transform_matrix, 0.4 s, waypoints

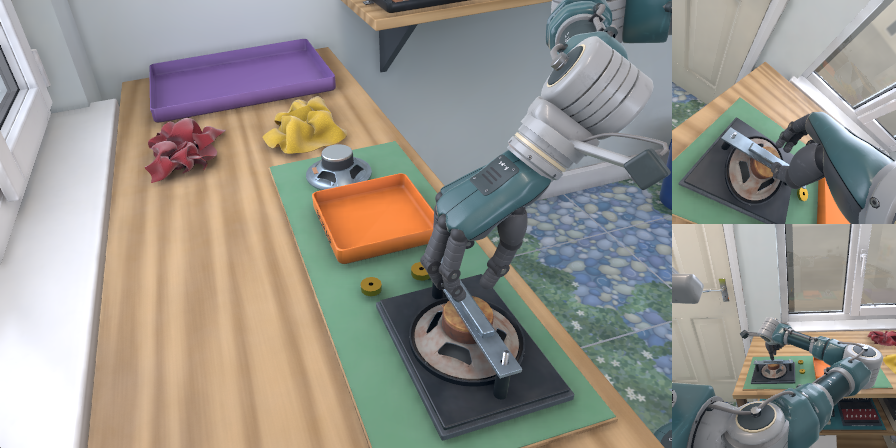R 599 -64 113, 7 1 -100, 99 12 7, 22, tips 15 28 124, 23 64 125, 6 65 125, -10 41 66, -21 39 59. Camera 778 348 521, -8 -80 -59, -98 16 -8
matrix: -0.124 0.990 0.072 0.599 0.992 0.124 0.010 -0.064 0.001 0.073 -0.997 0.113; gripper: 0.022; thumb: 0.015 0.028 0.124; index: 0.023 0.064 0.125; middle: 0.006 0.065 0.125; ring: -0.010 0.041 0.066; little: -0.021 0.039 0.059

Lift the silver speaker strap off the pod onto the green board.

matrix: -0.124 0.990 0.072 0.600 0.992 0.124 0.010 -0.062 0.001 0.073 -0.997 0.087; gripper: 0.024; thumb: 0.015 0.027 0.124; index: 0.023 0.066 0.125; middle: 0.006 0.066 0.125; little: -0.021 0.039 0.060
